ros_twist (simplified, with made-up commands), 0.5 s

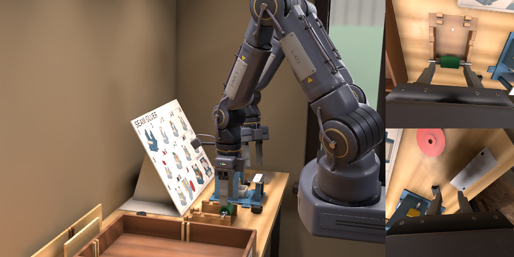R 351 -294 72, -14 16 -98, -75 -66 0, 36. L 365 83 78, 0 0 -100, 0 -100 0, 64. Base. Camera 104 1397 552, 26 -94 -21, -96 -27 2

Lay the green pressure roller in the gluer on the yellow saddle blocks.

right_twist: {linear: {x: 0.000, y: 0.000, z: 0.000}, angular: {x: 0.00, y: 0.00, z: 0.00}}
right_gripper: {position: 0.036}
left_twist: {linear: {x: -0.001, y: 0.000, z: -0.012}, angular: {x: 0.00, y: 0.00, z: 0.02}}
left_gripper: {position: 0.064}
cmd_vel: {linear: {x: 0.000, y: 0.000}, angular: {z: 0.000}}
